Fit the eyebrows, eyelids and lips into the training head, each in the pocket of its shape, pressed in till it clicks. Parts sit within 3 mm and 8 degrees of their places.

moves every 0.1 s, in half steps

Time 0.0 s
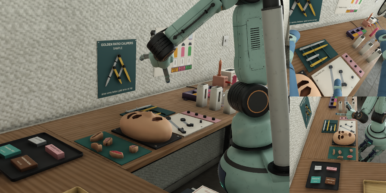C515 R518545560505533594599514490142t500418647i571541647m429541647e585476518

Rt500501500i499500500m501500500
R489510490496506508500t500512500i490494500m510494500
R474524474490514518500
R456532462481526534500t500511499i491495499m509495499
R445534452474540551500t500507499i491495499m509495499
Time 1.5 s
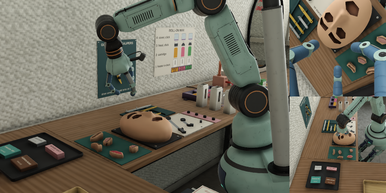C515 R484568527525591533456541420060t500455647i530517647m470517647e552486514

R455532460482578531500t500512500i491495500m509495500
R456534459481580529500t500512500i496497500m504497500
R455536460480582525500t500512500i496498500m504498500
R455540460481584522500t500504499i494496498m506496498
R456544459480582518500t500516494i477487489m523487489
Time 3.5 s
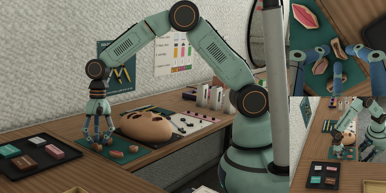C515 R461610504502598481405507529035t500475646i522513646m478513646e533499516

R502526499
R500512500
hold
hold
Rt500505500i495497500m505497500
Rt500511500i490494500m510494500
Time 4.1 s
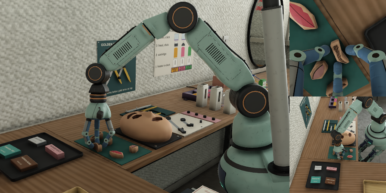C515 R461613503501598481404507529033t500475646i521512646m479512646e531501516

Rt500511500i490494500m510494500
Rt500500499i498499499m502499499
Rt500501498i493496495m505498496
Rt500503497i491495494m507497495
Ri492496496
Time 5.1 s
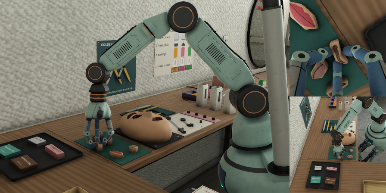C515 R462611504502598481404507529023t500481646i517510646m483509645e532500516

R525434541498468497500
R539428563496438493500
R541438566495420492500
R540454565498410489500
R539464563500404488500
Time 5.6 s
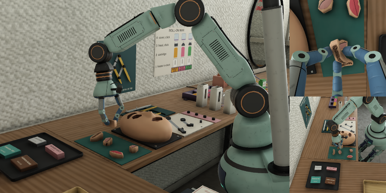C515 R472594518517597483405512472023t500481646i517510646m483509645e538495520

R539470563501402487500m507500498
R540476560503402486500
R538482558506404487500
R538486554508410490500
R536492551509418492500m506499498
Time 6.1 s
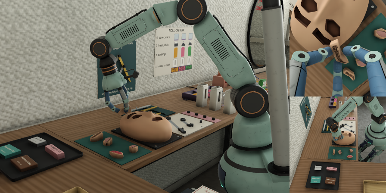C515 R482588534532595506455521413023t500481646i517510646m484509646e541493520

R530502542507438493500i492496496
R521510532504462495500
R512508518503482498500
hold
R500500500
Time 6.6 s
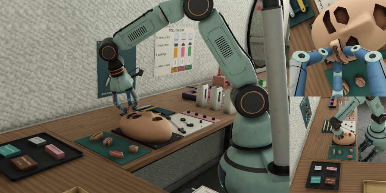C515 R488589543530593523494525403023t500481646i517510646m483509646e545490520

hold
hold
R500506500
R499512498501502502500
R499514498
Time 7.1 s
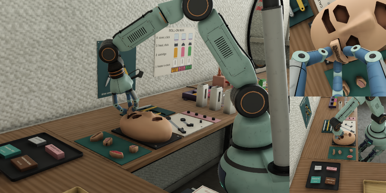C515 R487591543530593523493526404023t500481646i517510646m483509646e545490520

R500514500
R500516500
R500514500
R500512500t500503499
R500508500
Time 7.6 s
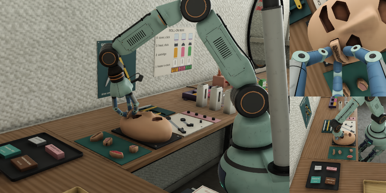C515 R487594543530593523493526404023t500481646i517510646m483509646e543491520

R500504500
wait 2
Rt500502499i493497497m505500498
Rt500501499i498499499m502500499
Rt500499500i501501500m499501500
Rt500497500i503501500m497502500
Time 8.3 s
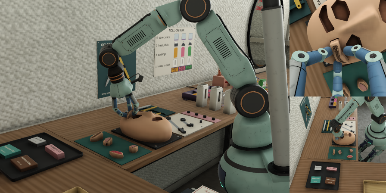C515 R487595543530593523493526404024t500481645i519510646m483510646e543492520

Rt500495500i503502500m496502500
Rt500496500
Rt500497500
Rt500498501i501501500m498501501
Rt500498501i501501500
hold
Rm499501500
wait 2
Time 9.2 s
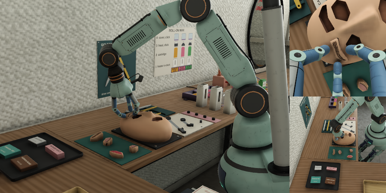C515 R487595543530593523493526404035t500474647i522513646m478513646e543492520

R501486502494500506500t500505500i496498500m504498500
R504476502490500514500
R505480504488500518500t500505500
R505490504487500516500t500505500i496498500m504498500
R502498503487500516500t500505500i496498500m504498500
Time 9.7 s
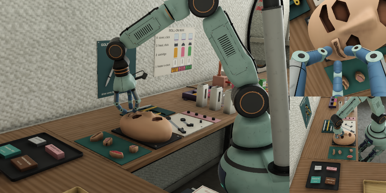C515 R488591543519597515491517402026t500480647i518511646m482511646e551487521

R502500503487500516500t500505500i496498500m504498500
R504500502487500516500t500505500i496497500m504497500
R504502502487500516500t500505500i496497500m504497500
R503506501488500515500t500505500i496497500m504497500
R501508502490500514500t500505500i496498500m504498500
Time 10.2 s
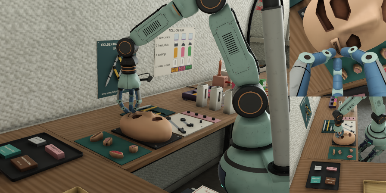C515 R488592543504600503489503401011t500488647i512507647m487507647e557484522

R501510502494500509500t500505500i496498500m505498500
R501514502t500505500i496498500m505498500
R500520500t500505500i496498500m505497500
R500528500m505497500
R499534498i496497500
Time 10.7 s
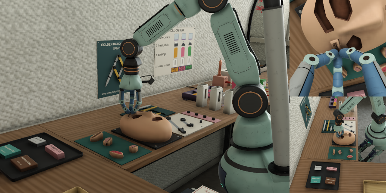C515 R489593543500600500489500401002t500493647i510507647m493505648e558483522

R499538498
hold
hold
R499514498t500510495i491494495m512492493
R492494496499496498500t500517490i482489488m521487485
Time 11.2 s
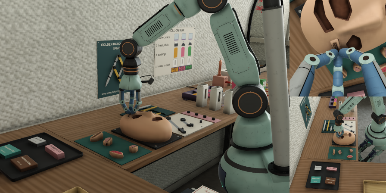C515 R488593543500600500489500401001t500493648i510506647m495504648e558483522

R462494472502472496500t500509493i489493492m512493490
R430502448507444493500t500492498i504503499m495501497
R413522437513426491500t500481500i514508501m484508499
R413534437514422493500t500482501i515509503m483509501
R421538442513428494500i512507502
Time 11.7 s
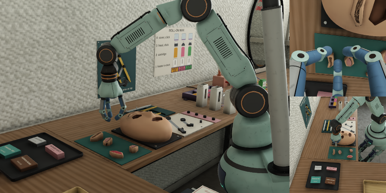C515 R469597530505599511546508411028t500477647i519511646m482511646e543491519

R430538448514436496500
R445534460511454498500i502501500
R464526474506474501500
R483514489502490503500
hold
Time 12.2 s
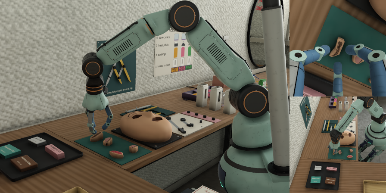C515 R458604522502598519570512430035t500475647i522513646m478513647e532500514

R502500499
hold
R500502500
R500512500
R500524500
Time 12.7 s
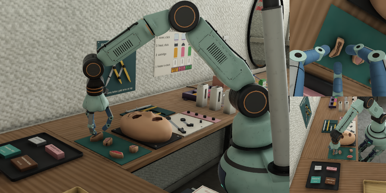C515 R458606522502598519570512430035t500475647i522513646m478513647e532500514

R500532500
R500532500
R499524498
R500516500
R500508500
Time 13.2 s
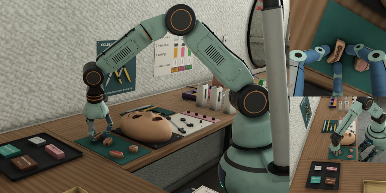C515 R458612522502598519570512429035t500475647i522513646m478513647e529503514

hold
Rt500506500i495497501m506496500
Rt500512500i490494501m511493500
Rt500512500i489494500m511494500
Rt500502499i497498498m504498498
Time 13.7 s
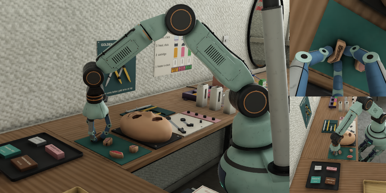C515 R458612522502598519570513429023t500481649i516510649m483510649e529503514

Rt500505496i495496495m507495494
Rt500506495i495495495m508494494
Rt500510496i493495497m509493495
Ri494495498
Rm508492496
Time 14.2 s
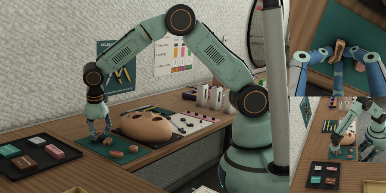C515 R458613522502598519570512429021t500481647i515509646m485510646e529503514

hold
hold
R505478504
R511452510499506498500i495495497m507491496
R530434523501532497500
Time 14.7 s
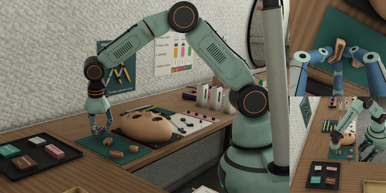C515 R460606523503598519566512426020t500480647i514509646m485509646e532500514

R544428538503560498500
R547440543504580495500
R544456541503592493500i497495498m506492497
R540472539502596492500
R539478537502598492500
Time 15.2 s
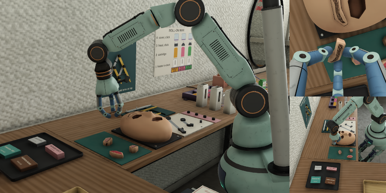C515 R473593534521597511493513401020t500480647i514509646m485509647e538495519

R537482535499594491500
R537482535499594491500
R537486535497594492500
R537488535496594493500
R539488537496596493500t500510496i498494498m505491496
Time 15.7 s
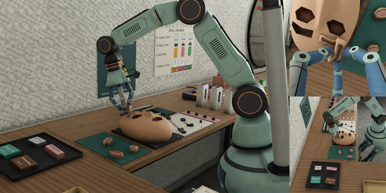C515 R483588543526595486418514444020t500480647i514509646m485509647e542493527

R537490535494594494500
R539492534495596496500
R539494534493594497500
R542496535493594497500
R542498535494592499500
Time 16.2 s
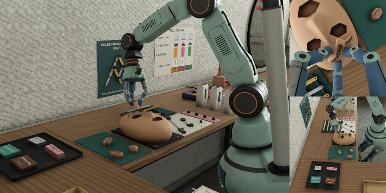C515 R494587552505593465406516530020t500480647i515509646m485509647e553487531

R540500531494588502500
R538502528494578502500
R534508526496558501500
R525514520500536500500
R512510511500518500500
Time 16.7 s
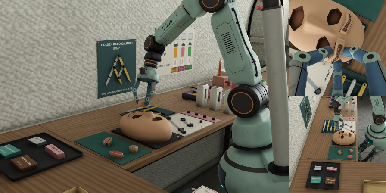C515 R502589558483592465436517575020t500480647i515509646m485509647e563482529

hold
hold
hold
R502506499508500502500
R503512498512502504500
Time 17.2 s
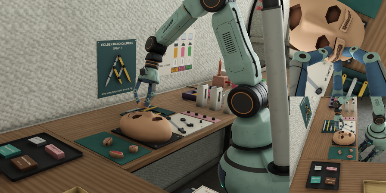C515 R502590558481593468437514576020t500480647i515509646m485509647e564482529

R503514498509502503500
R500514500
R500516500
R500516500
R500512500
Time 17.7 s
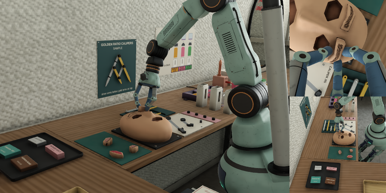C515 R502594558480594471437511577020t500480647i515509646m485509647e564482528

R500508500
R500504500
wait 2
Rt500505498i499497499m502496498
Rt500501500i499500500m501500500
Rt500498500i502501500m498501500
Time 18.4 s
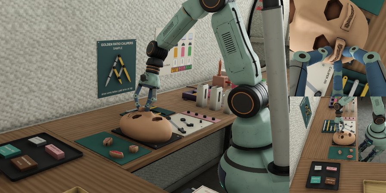C515 R502595558480594471437511577022t500479648i515509646m485509647e563482529

Rt500496500i504502500m496502500
Rt500494499i507503500m493503500
Rm494503500
Rt500498499m496502500
Rt500501500
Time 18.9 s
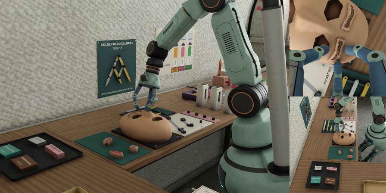C515 R502595558480594471437511577036t500473647i522512647m478513647e563482529

hold
Rt500501500
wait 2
R499488498505500497500t500506500i496498500m505497500
R498476497512500492500
R497480495517500489500i496497500
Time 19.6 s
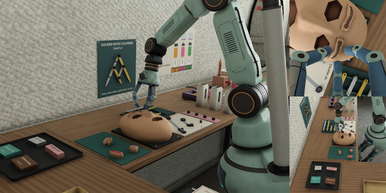C515 R502592558484596476438509578027t500480647i519511647m481511647e565481527

R497492495517500489500t500506500i496497500m505497500
R497498495517500489500t500505500i496497500m505497500
R497500495517500489500t500506500i495498500m505497500
R498500497517500489500t500506500i495498500m505497500
R498502497517500489500t500505500i495498500m505497500
